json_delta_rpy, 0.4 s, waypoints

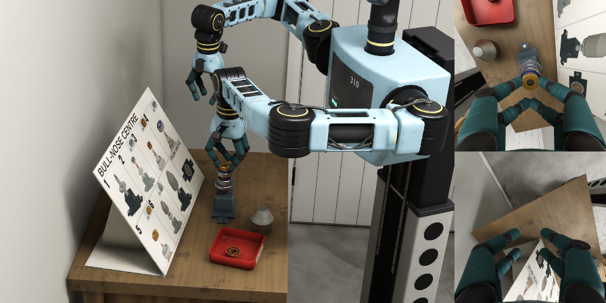R 341 -375 201, 0 0 -100, -66 75 0, 31, tips 18 -23 131, 19 24 131, -19 24 131, -19 -24 131. L 367 -132 137, 0 0 -100, 76 -66 0, 19, tips 19 17 130, 19 -17 131, -19 -6 127, -19 5 127. Base. Camera 895 1344 1108, -29 -81 -52, -95 33 2

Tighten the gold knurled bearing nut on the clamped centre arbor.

{"right": {"position": {"x": -0.1, "y": 0.4, "z": 0.2}, "thumb": {"thumb_x": 0.1, "thumb_y": -0.3, "thumb_z": 0.3}, "index": {"index_x": 0.0, "index_y": -0.1, "index_z": 0.1}, "middle": {"middle_x": 0.0, "middle_y": -0.1, "middle_z": 0.1}, "ring": {"ring_x": 0.0, "ring_y": 0.1, "ring_z": 0.1}}, "left": {"position": {"x": -5.7, "y": 19.4, "z": 0.4}, "rotation": {"roll": 0.0, "pitch": 0.1, "yaw": -65.7}, "grip": 0.04, "thumb": {"thumb_x": -0.2, "thumb_y": -16.5, "thumb_z": -6.7}, "index": {"index_x": 0.0, "index_y": 25.6, "index_z": -12.0}, "middle": {"middle_x": 0.0, "middle_y": 12.1, "middle_z": -6.3}, "ring": {"ring_x": 0.0, "ring_y": -12.5, "ring_z": -7.0}}, "base": {"forward": -0.2, "left": 0.1, "turn_left": 0.0}}
